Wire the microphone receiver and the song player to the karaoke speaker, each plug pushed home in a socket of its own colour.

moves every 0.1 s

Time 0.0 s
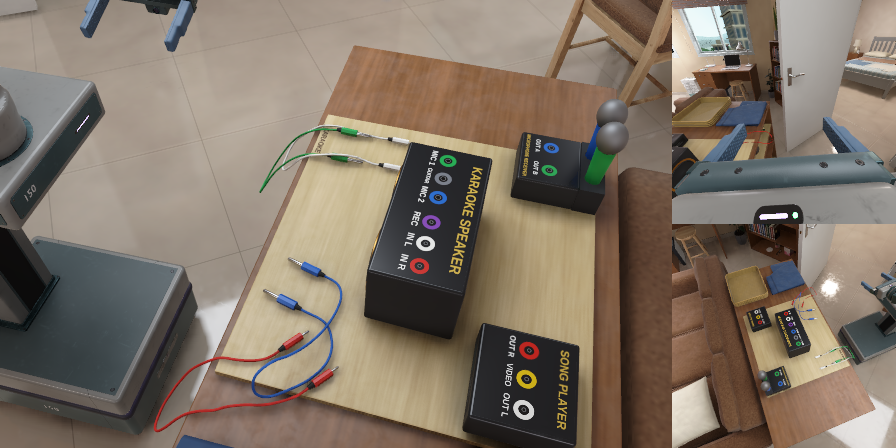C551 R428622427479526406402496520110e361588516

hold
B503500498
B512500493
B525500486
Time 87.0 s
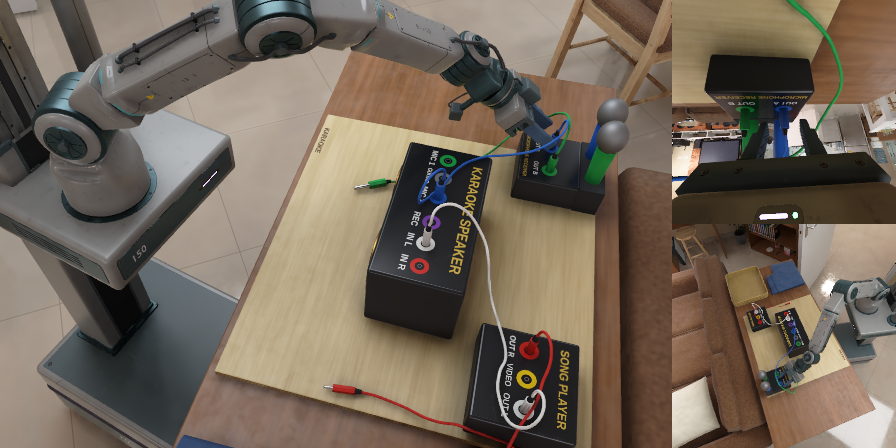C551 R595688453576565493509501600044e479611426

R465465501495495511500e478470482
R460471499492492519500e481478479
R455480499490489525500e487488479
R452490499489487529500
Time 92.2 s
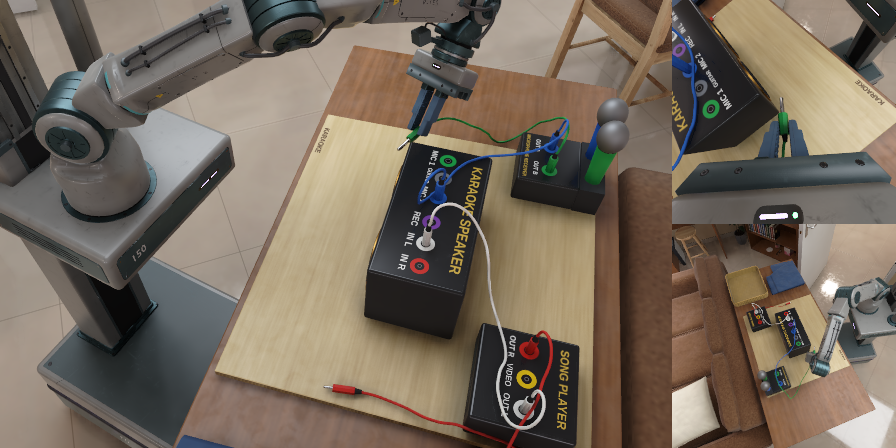C551 R537684450468585458439515577014e481612433

R522477501508516472500
R521476497508516473500
R518475493507516473500
R514474489507517473500
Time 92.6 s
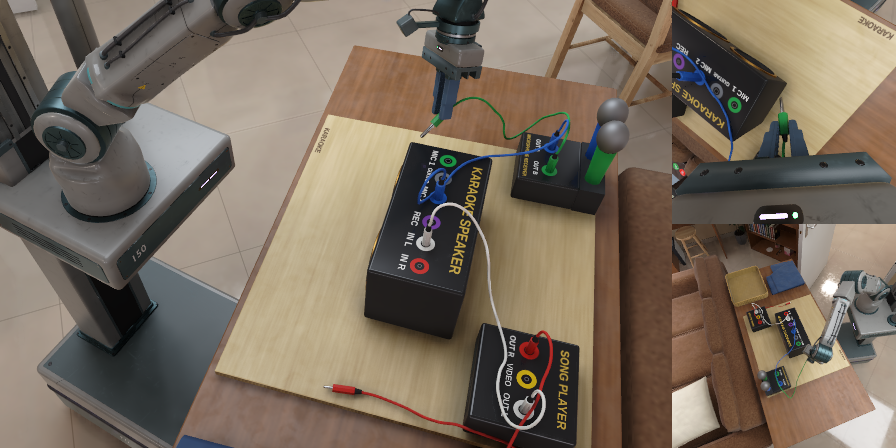C551 R546674449497596472467525591014e470598426

R510474485507517472500
R507475481507516472500
R504476479507516473500e457467489
R501478477507516473500
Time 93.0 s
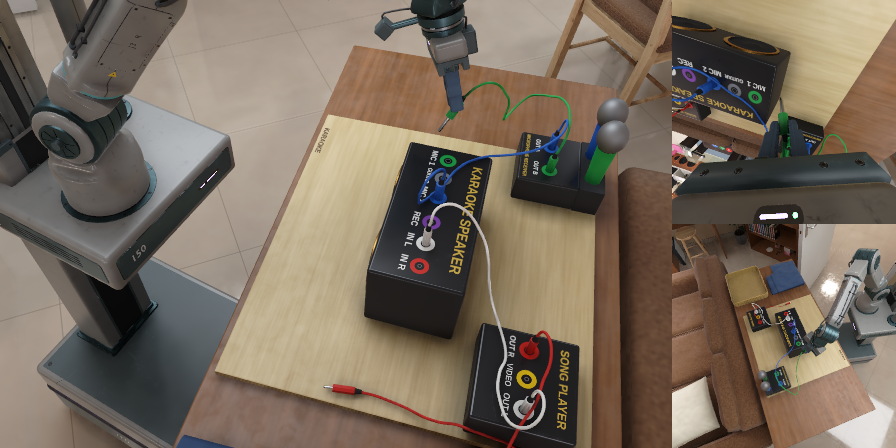C551 R549663441530593478501523597014e453583421

R498481475507516473500
R495485474507516473500
R494491473506515475500
R494501477505512481500
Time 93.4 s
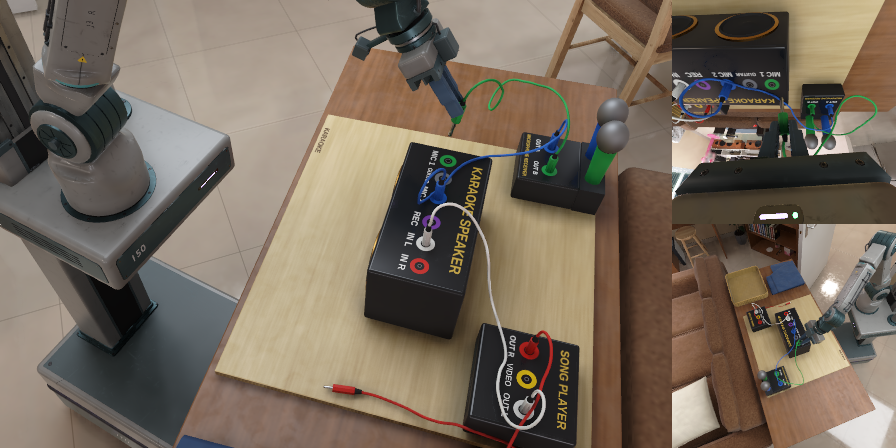C551 R547657430558578476530507595014e436573424

R495510483504508487500
R497514491502504493500
R498514497501502497500
R499508499
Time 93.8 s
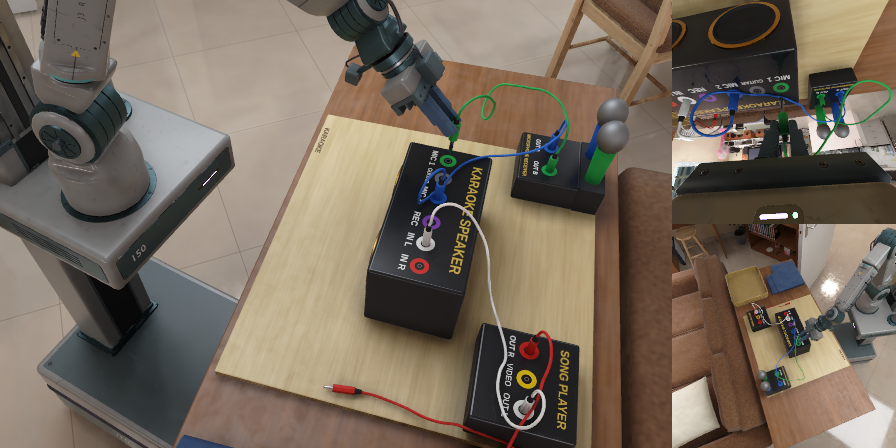C551 R545662426565571474537500593014e434572427

R500503500
hold
hold
hold
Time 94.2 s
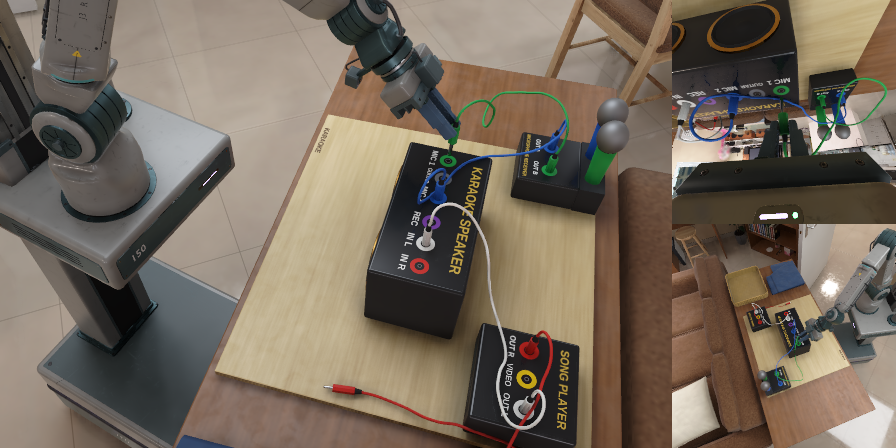C551 R545662426565571474537500593014e434572427

hold
hold
R500504500
R499508500
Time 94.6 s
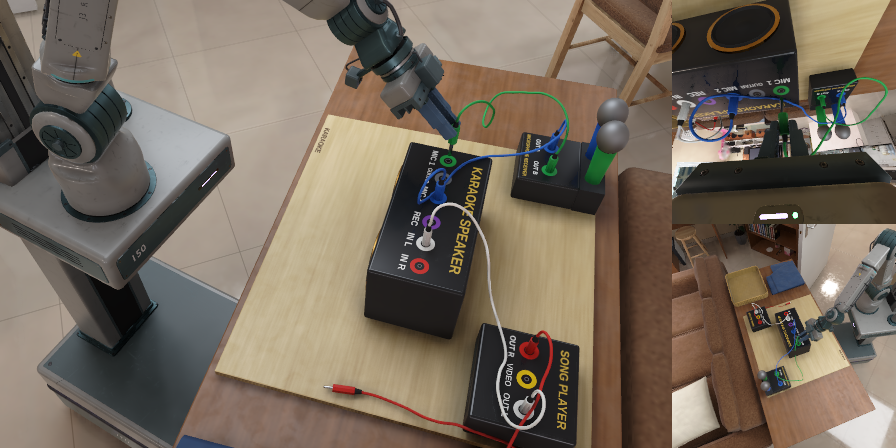C551 R545663426565571474537500593014e435572427

R499509500
R500507500
R500506500
R500506500
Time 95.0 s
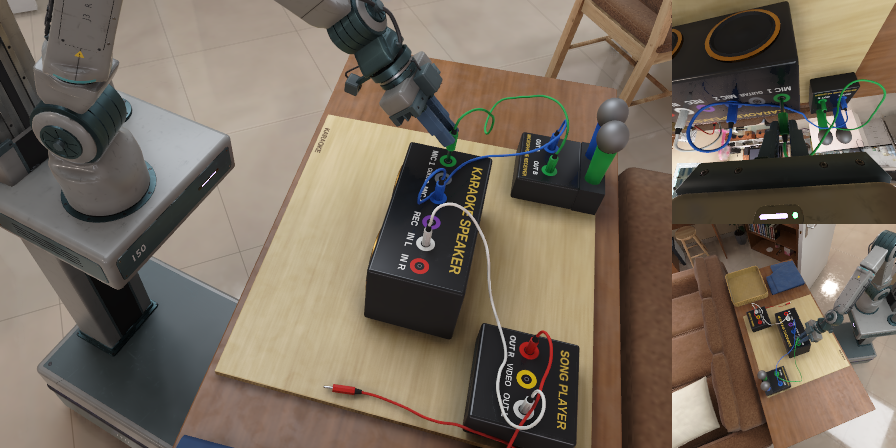C551 R545666426565571474537500593014e436573427

hold
hold
hold
hold
R500506499
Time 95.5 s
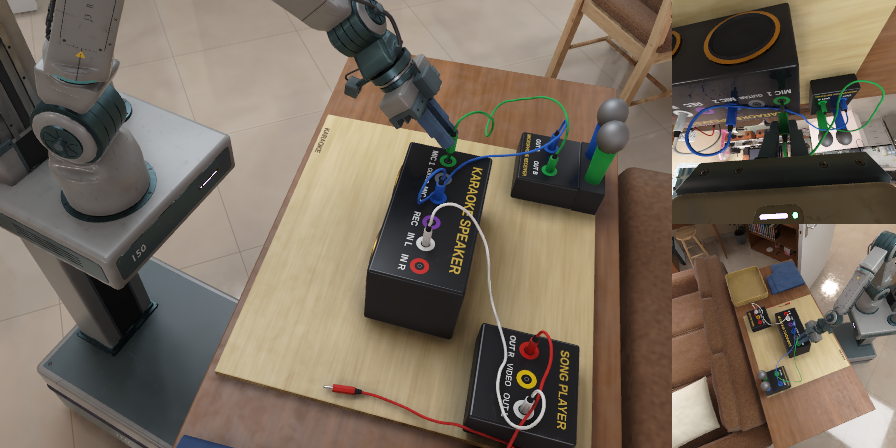C551 R545667426565571474537500593014e437573427

R500512499
R500515500
R500515500
R500516500
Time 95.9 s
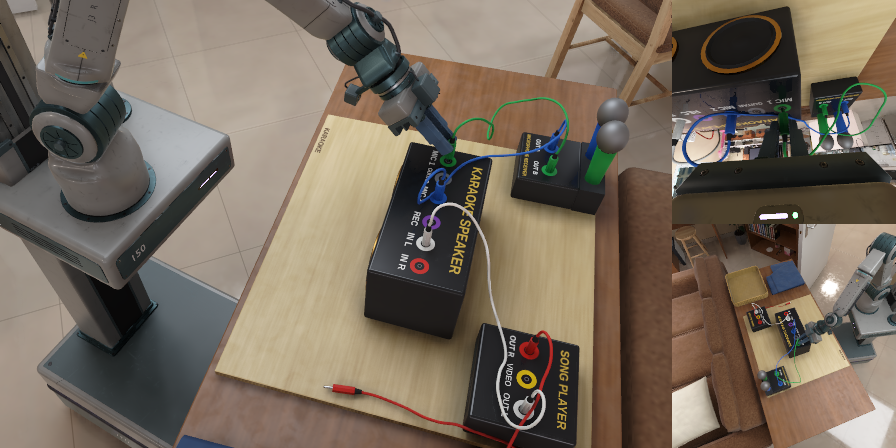C551 R545671426566570474537500593014e439574428

R500519500
R500516500
R500513500
R500514500
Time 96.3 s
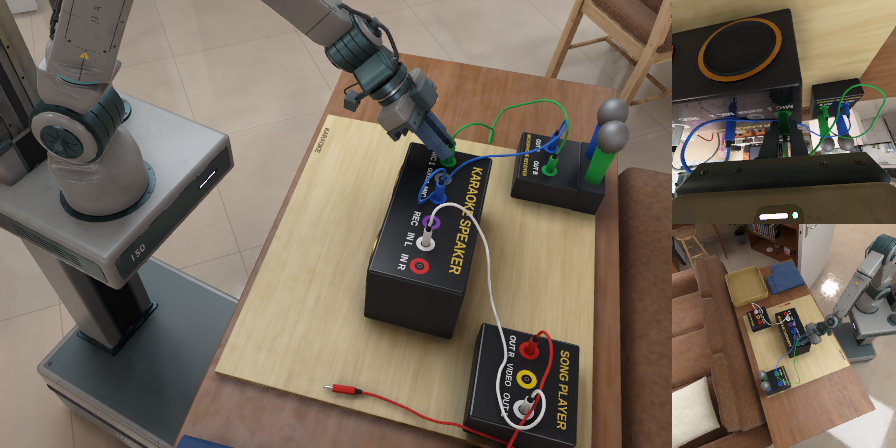C551 R545673426567569473538500593014e441575428

hold
hold
R500508500
R501504499
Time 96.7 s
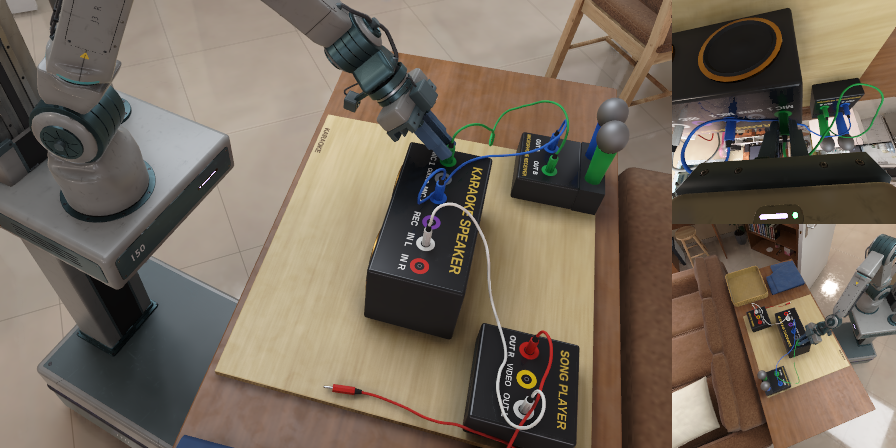C551 R545673426567569473538500593014e441575428

R501501499
R501499499
R501498499
hold
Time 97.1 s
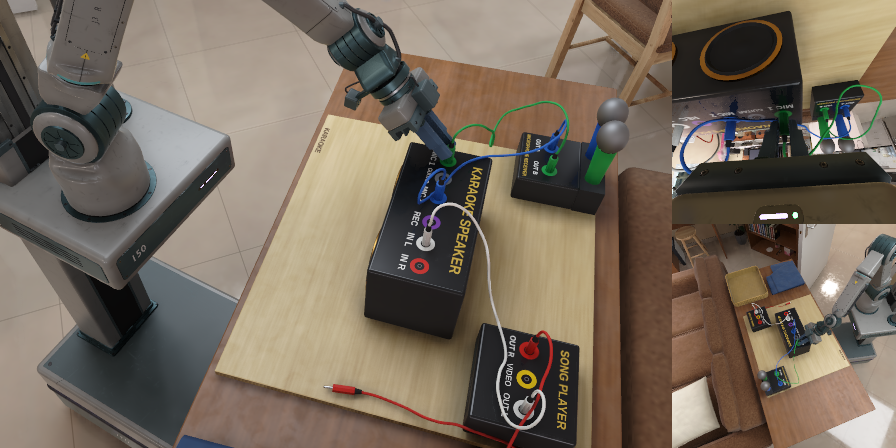C551 R545673426565571474537500593014e440575427

hold
R500499500500500499521
hold
R500500500
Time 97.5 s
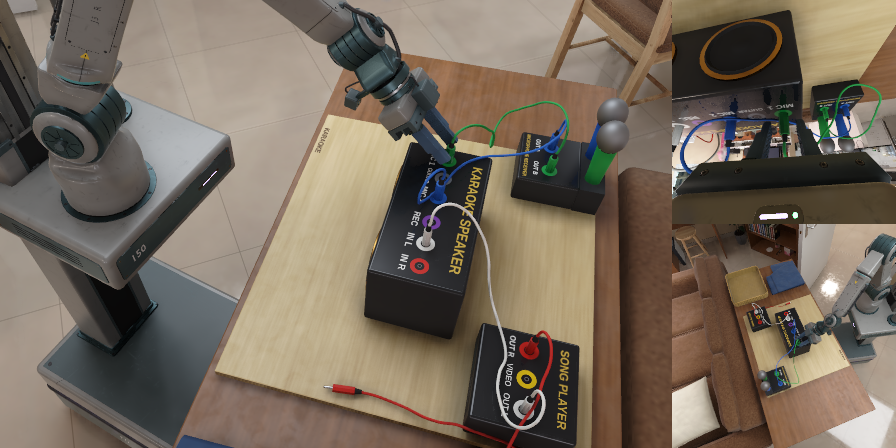C551 R545673425566571474537499593035e440575427

hold
hold
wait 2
R494489502
R488475504
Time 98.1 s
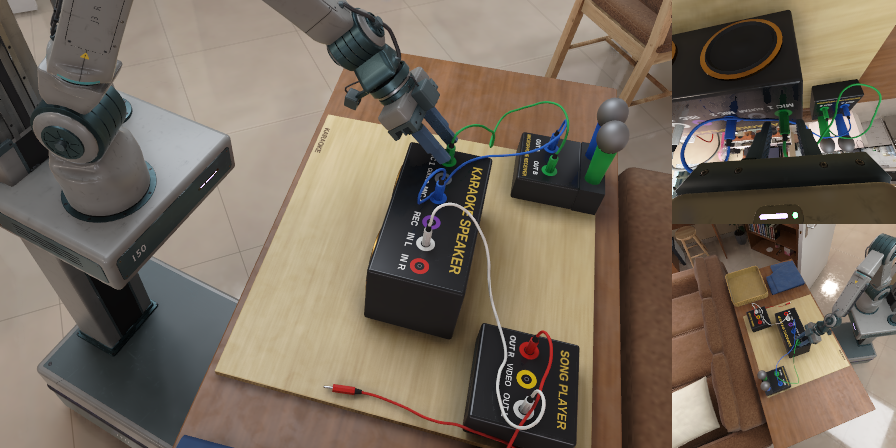C551 R545672426566571474537500593035e439574428

R483458504
R482449500
R484444488
R485446475500500501500
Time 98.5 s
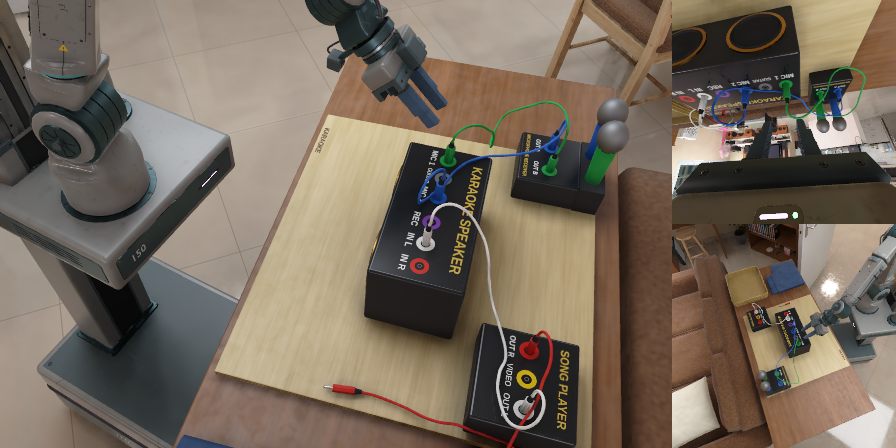C551 R538652425566570474537499593035e422568429

R487457459
R487470447
R487483439501499505500
R486491438503499510500
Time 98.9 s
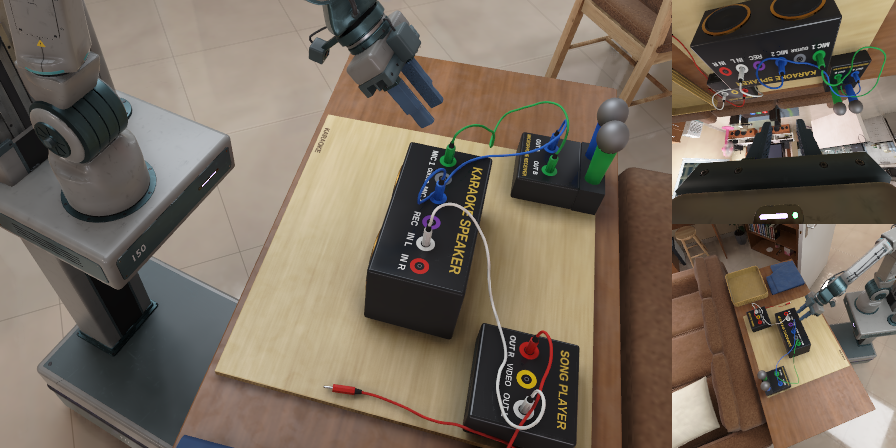C551 R532637404564572474537500593035e411566429

R486501439505498517500
R484508442506497522500
R484515444507496524500
R484522446507496525500e534516458
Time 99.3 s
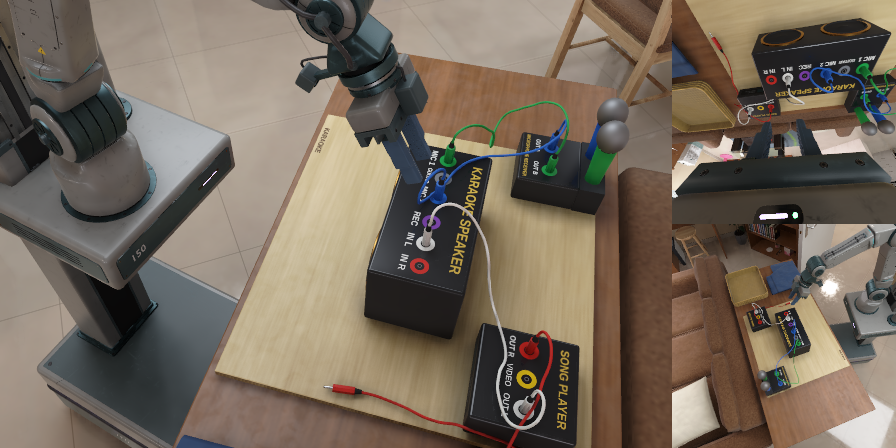C551 R525640379541590483533502594035e420569419

R484531450507497525500e537521455
R484537453507497525500
R485542459506497525500
R486547464506497525500
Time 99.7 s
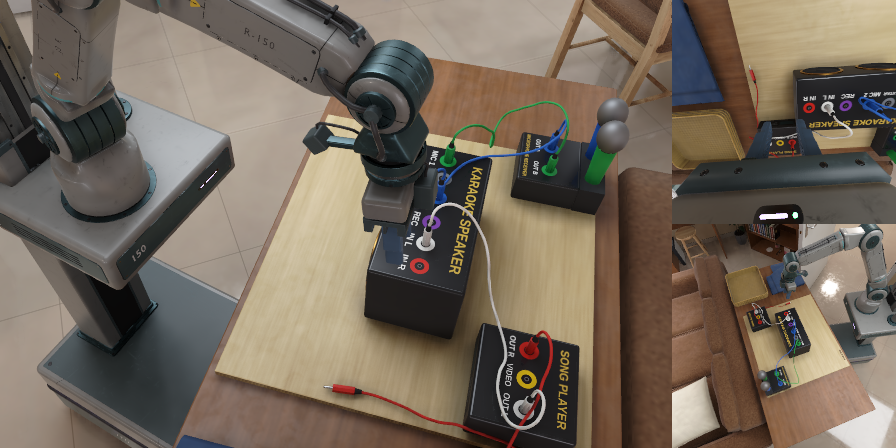C551 R518654359507600495528503596035e436579400

R487550469506497525500
R487552472507497525500
R486553475507497525500
R486553478506497525500
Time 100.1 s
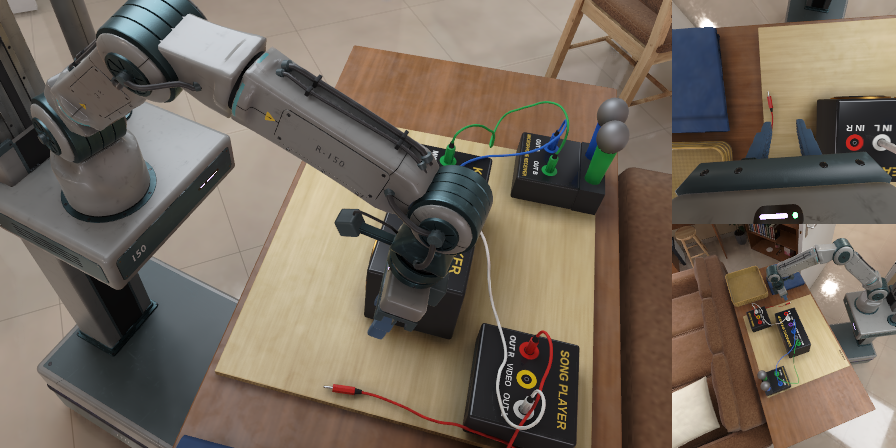C551 R512676347471595505522502597035e454599385

R486551483505498523500
R486548486505498519500
R487540490504498513500
R489532494502499508500
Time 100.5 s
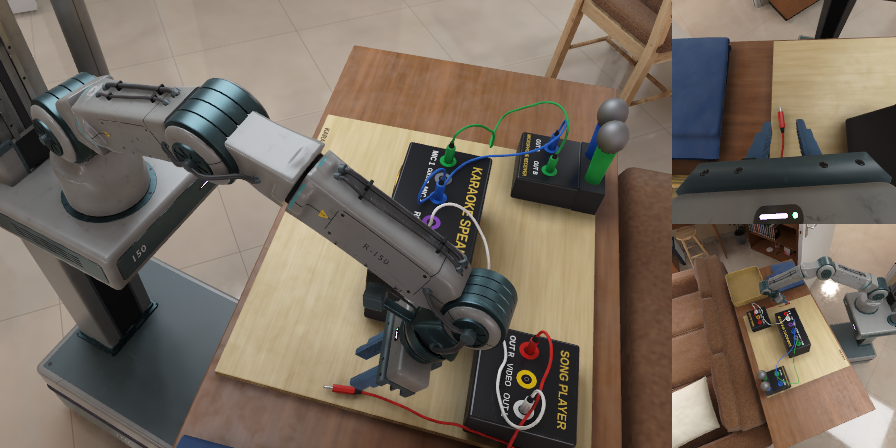C551 R507697341445583511519500598035e467621378

R491523498500499504500
R493517500
R496509500500500500500
hold
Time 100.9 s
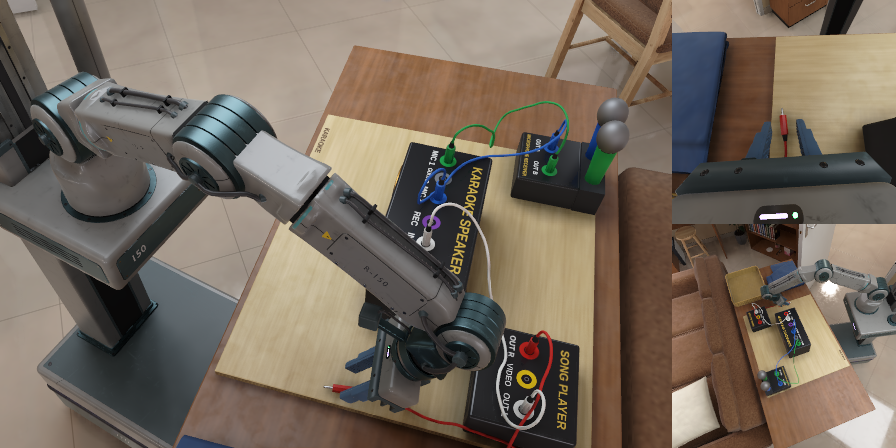C551 R504704340442581510518500598035e468624377

hold
hold
R500500500
R499502500500499500500
R497504500500498500500
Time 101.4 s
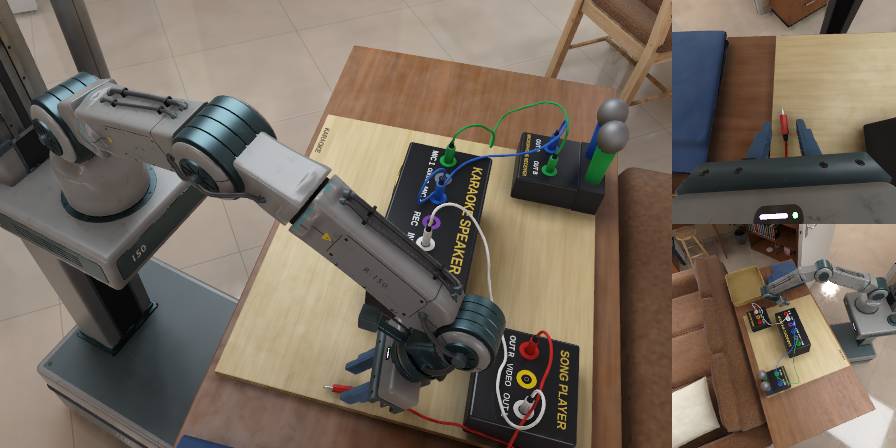C551 R504705340442581510518500598035e468624377

R497505501500498500500
R497505500500498500500
R498505500500497500500
R497505500
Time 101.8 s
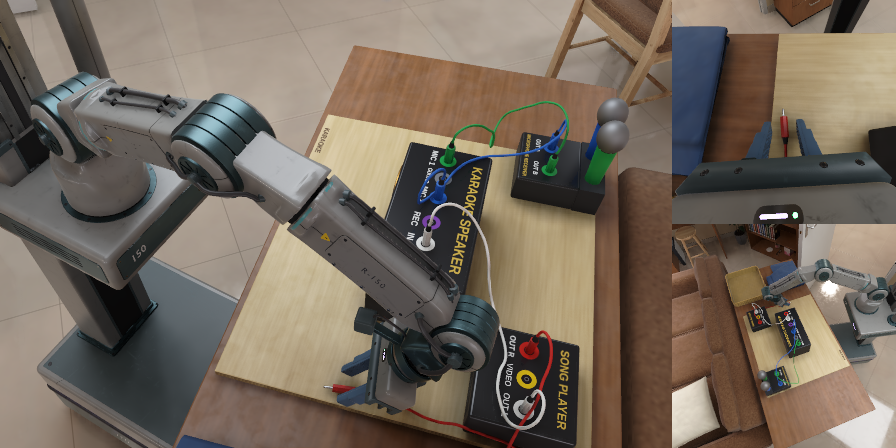C551 R502707340442581508514500599035e467624377

R498505500500499500500
R499506500
R500506500
R500506500
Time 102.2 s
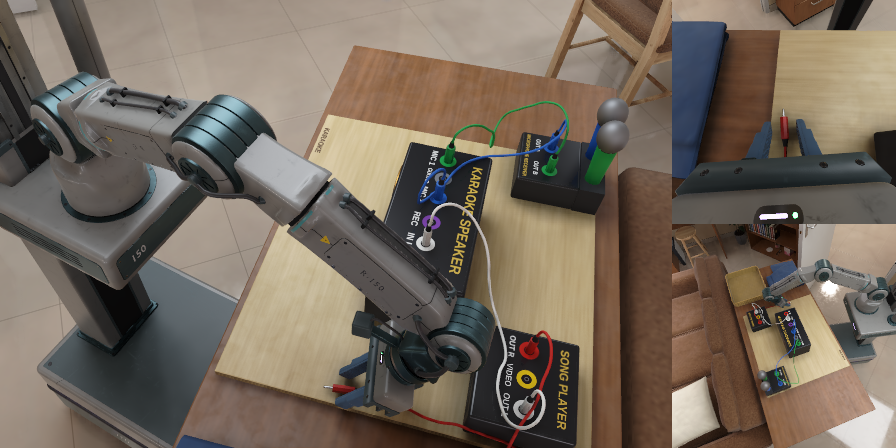C551 R502709340442581508513500599035e468624377

R500506500
R500500500
hold
hold
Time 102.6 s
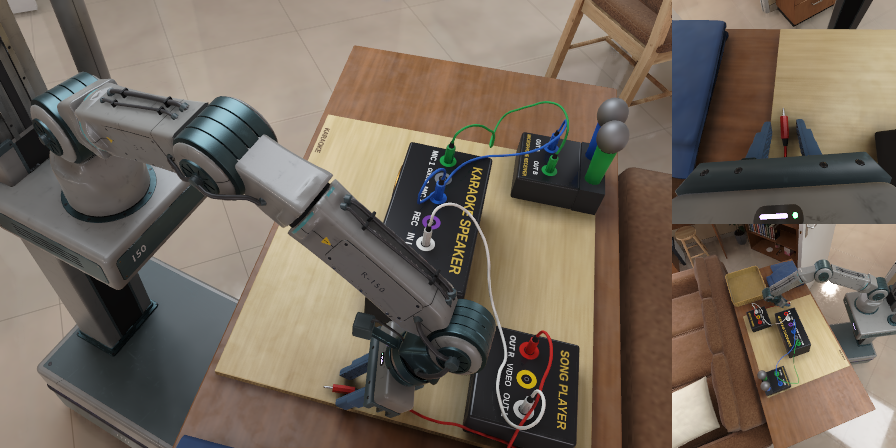C551 R502709340442581508513500599035e468625377

hold
hold
hold
hold
hold
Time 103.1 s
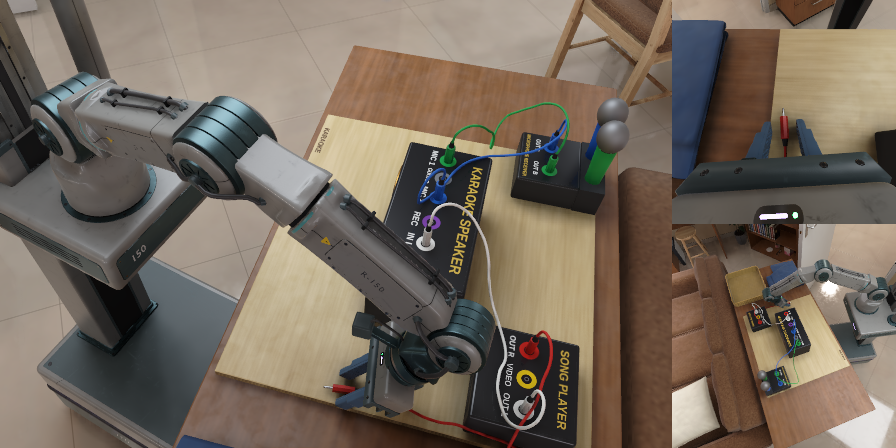C551 R502709340442581508513500599035e468625377

R500500500500500500465
hold
hold
hold
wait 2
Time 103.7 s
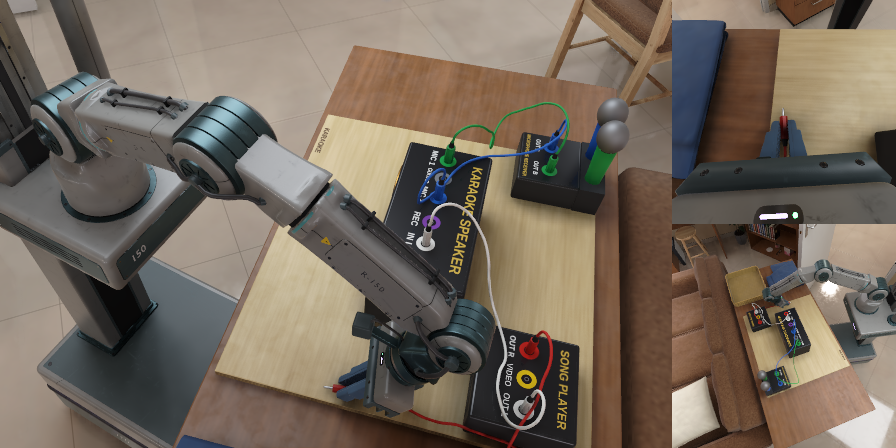C551 R502709340442581508513500599011e468625377

R500488500500500499500
R500475500499500497500
R501463501498500489500
R502459503497500481500
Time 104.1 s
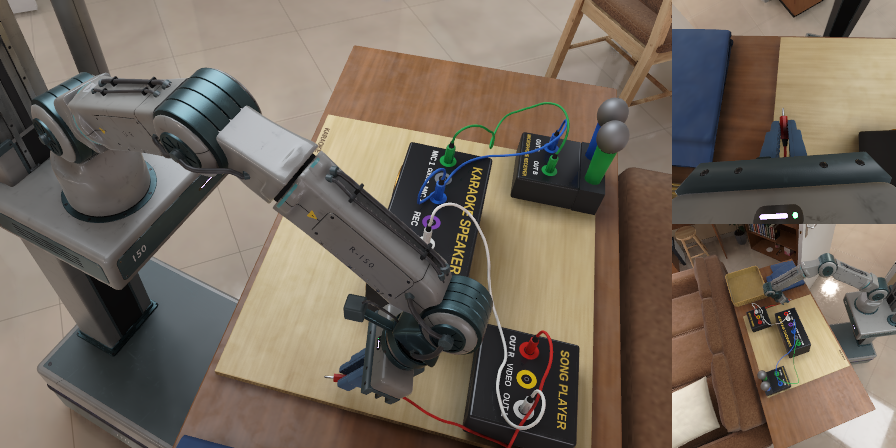C551 R502698340451587506513501599011e464616379

R504456504496501474500
R506457507496501471500
R510458510496501470500
R514460514495501469500
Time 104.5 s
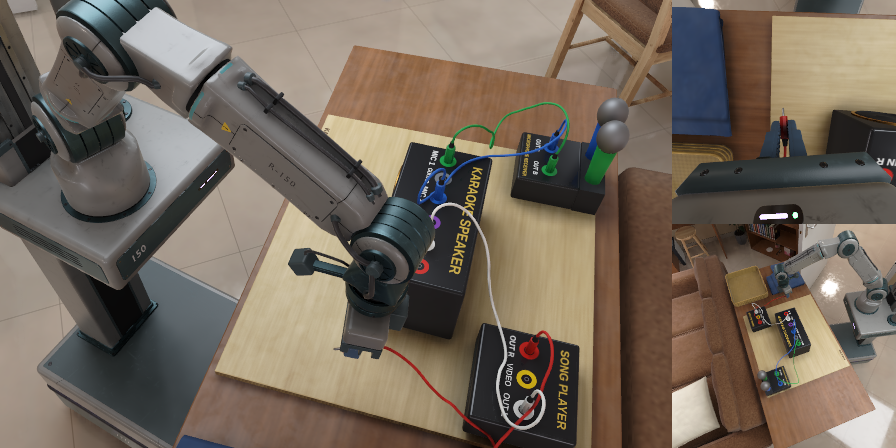C551 R506680344490600500515501599011e444591385

R519462518495501469500
R522464522496501469500
R525467526496501469500
R527471530495501469500
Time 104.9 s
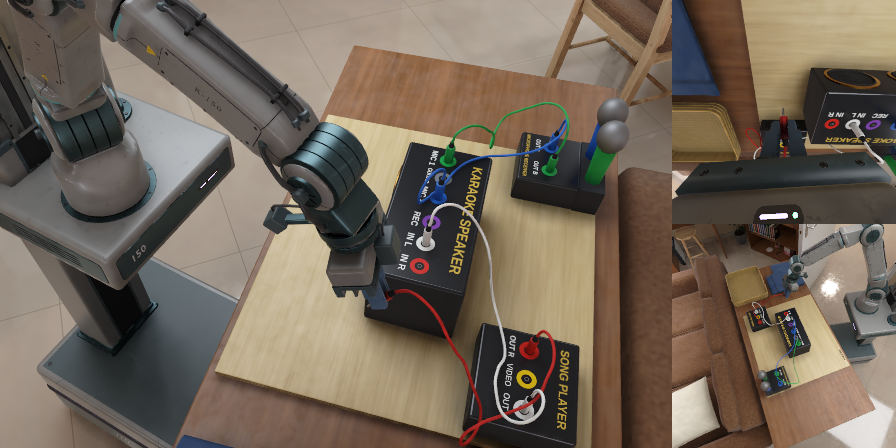C551 R515666354535593493518501598011e427576397

R528475534495501469500
R527481535496500470500
R524492533496500472500
R521503529496501475500
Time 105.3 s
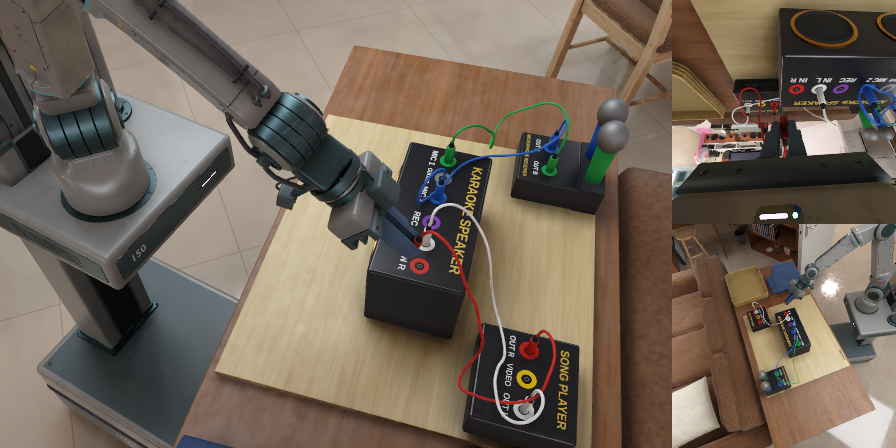C551 R526660368569571486519501598011e416571404

R514512521497501482500
R508516512498500488500
R505517506500500493500
R503515502500500497500
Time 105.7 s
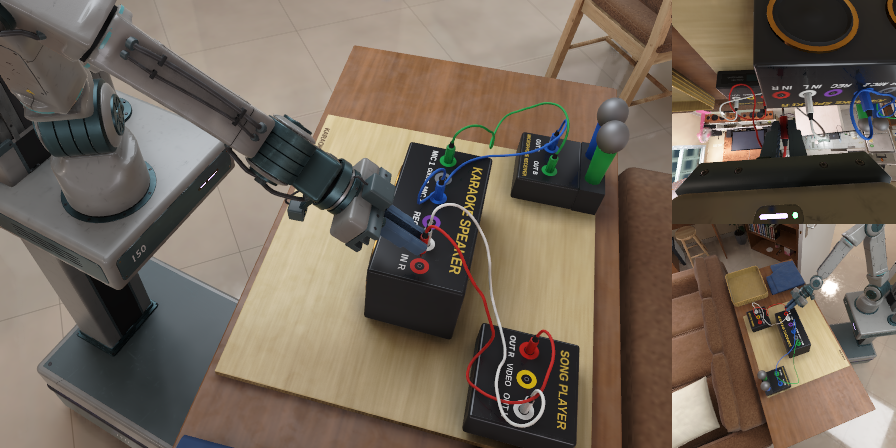C551 R529666373579559484520500598011e413577389

R501509501
hold
hold
hold
R500504499
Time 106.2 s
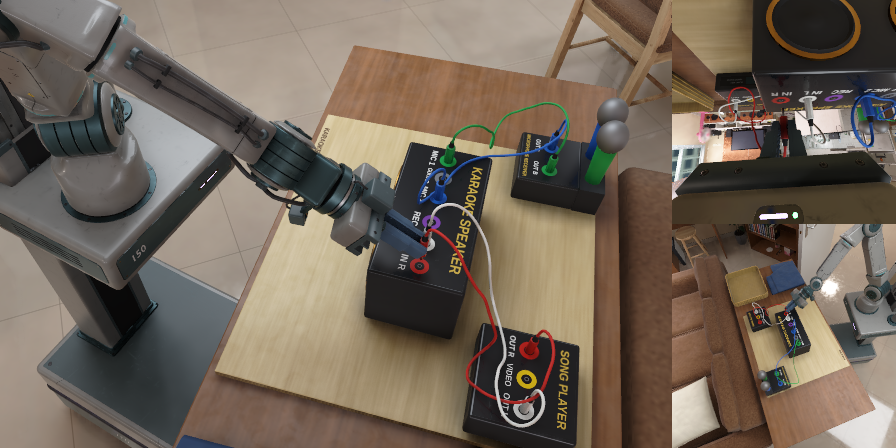C551 R529668373579559484520500598011e414578386

R499508498
R499509498
R500507499
R500506500
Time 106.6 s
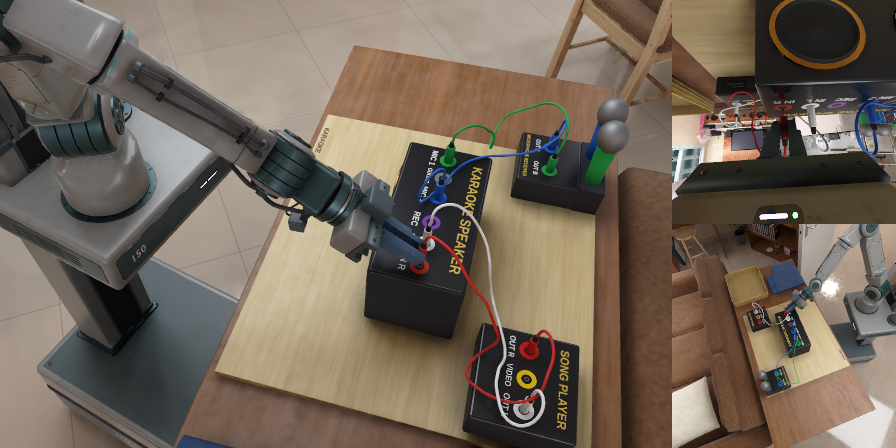C551 R529671372579559484520500598011e415580383

R500506500
R500504500
hold
R500501500
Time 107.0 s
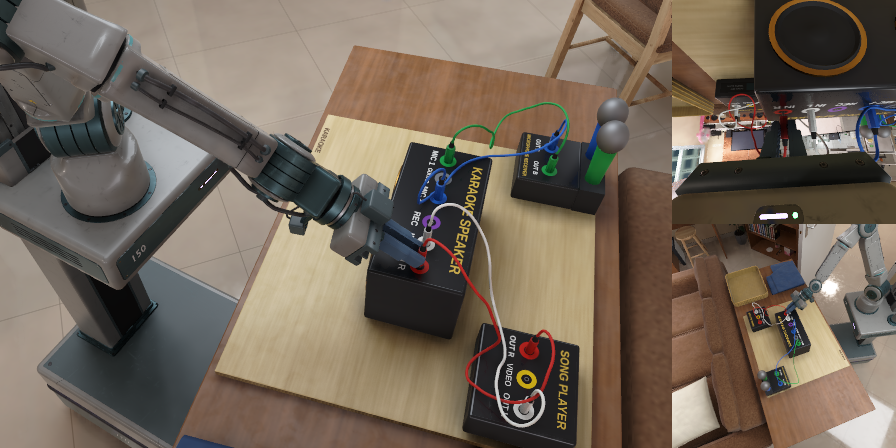C551 R529672372579558484520500598011e415581382

hold
R500501500
R500505500
R500508500
R500511500
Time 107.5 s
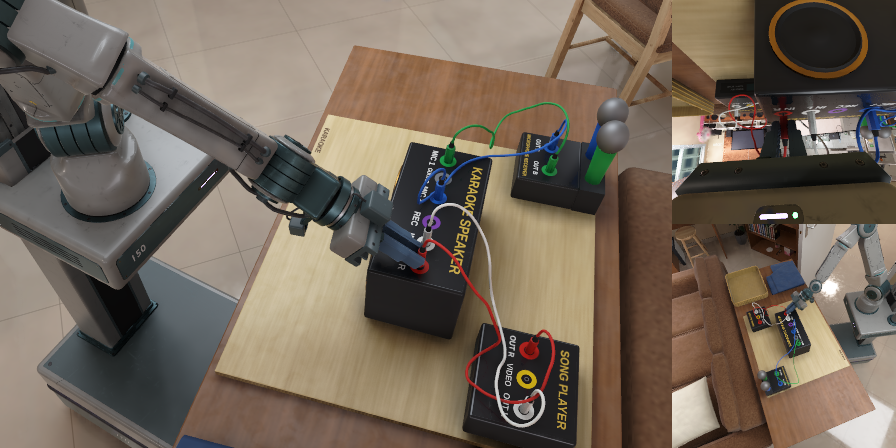C551 R529673373580558483520501598011e416582381

R500513500
R500512500
R500512500
hold
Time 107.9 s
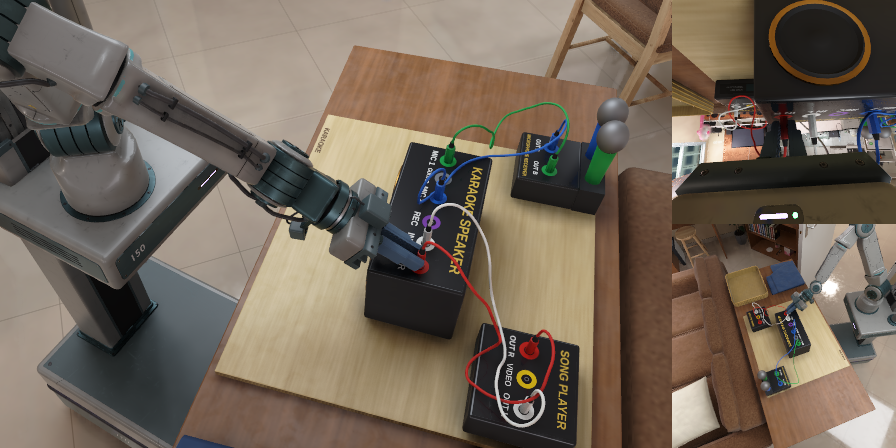C551 R529674373581556483520501598011e416584379

hold
R500507500
R500504500
R500501500
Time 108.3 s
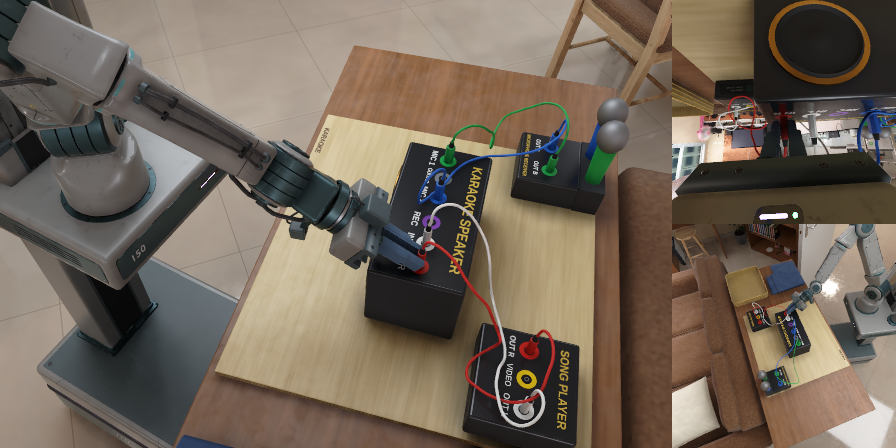C551 R529674373580557483520500598011e416583379

R500499500
R500498500
hold
hold
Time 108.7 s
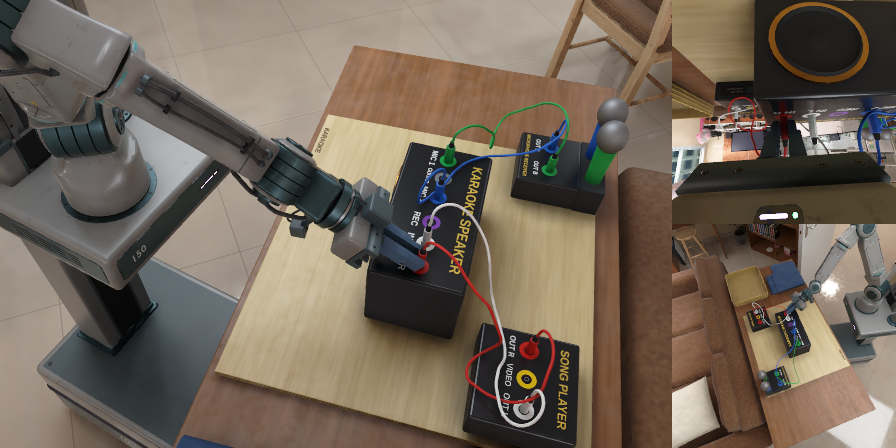C551 R529674372579559484520500598011e416582381

R500499500500500500523
hold
hold
hold
hold
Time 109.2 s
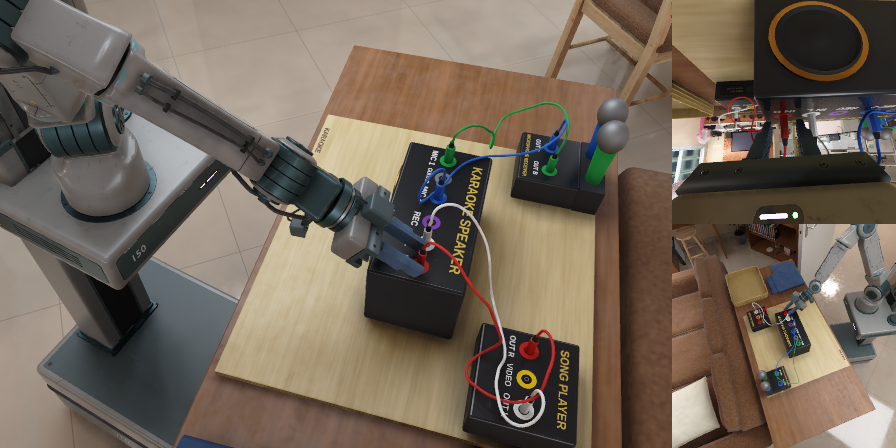C551 R529674372579559484520500598034e416582382

hold
R493493501
R485484503
R476474505501500504500
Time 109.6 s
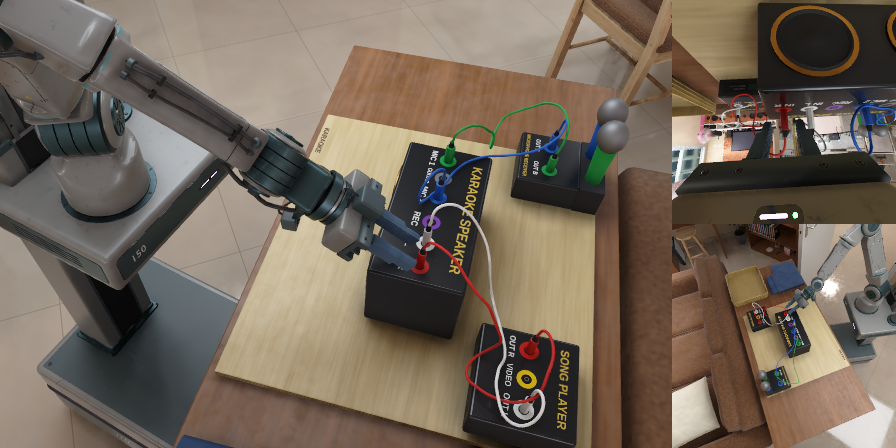C551 R525670373579559484520500598034e413579384

R470470506502500510500
R466468507503500516500
R464468508504500519500
R467470506503500515500
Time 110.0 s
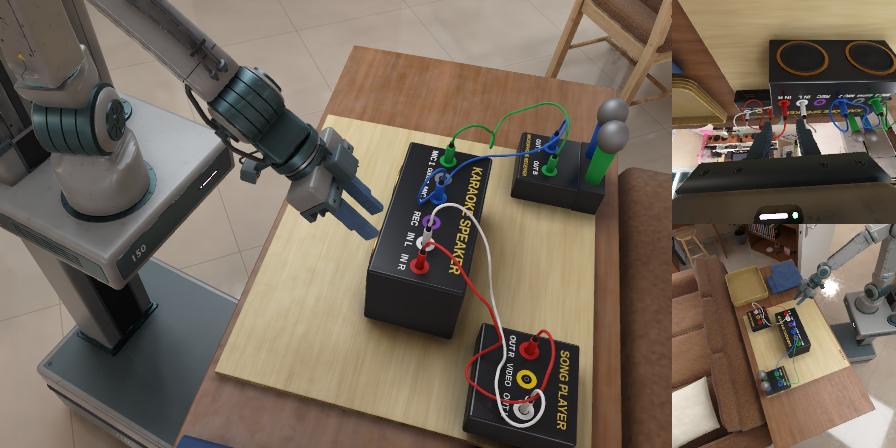C551 R511656376564576487520500598034e405567413

R472475505502500508500
R479481504501500503500
R486483505
R489486503
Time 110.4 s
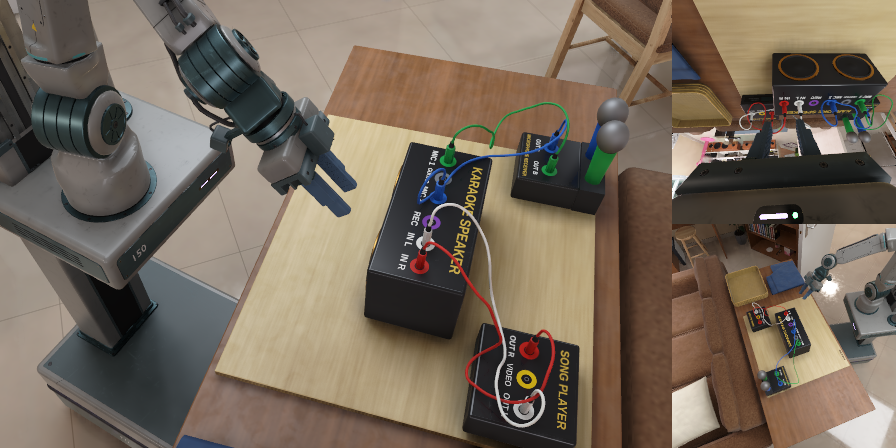C551 R503648378560579488520500598034e410566441

R490489501
R495494501
hold
hold
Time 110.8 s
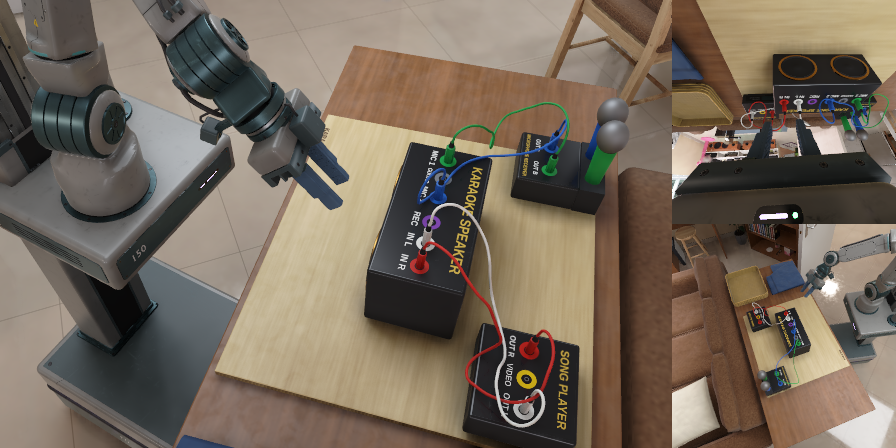C551 R501646378560579488520500598034e410567447

hold
hold
hold
hold
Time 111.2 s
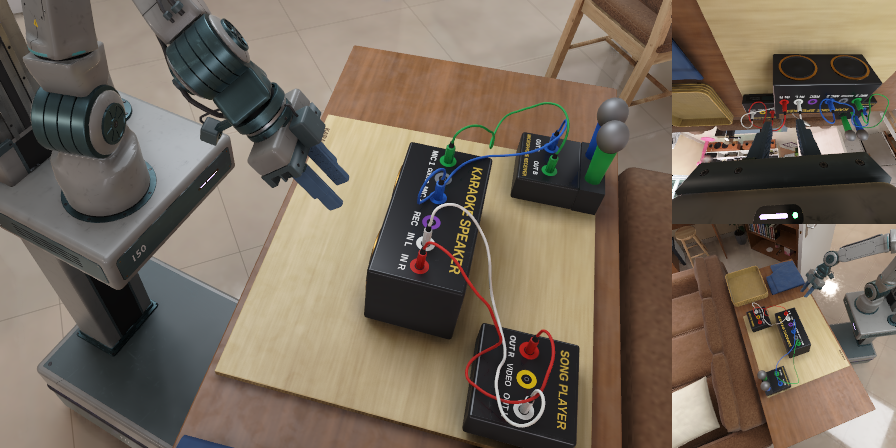C551 R501646378560579488520500598034e410567446

hold
hold
hold
hold
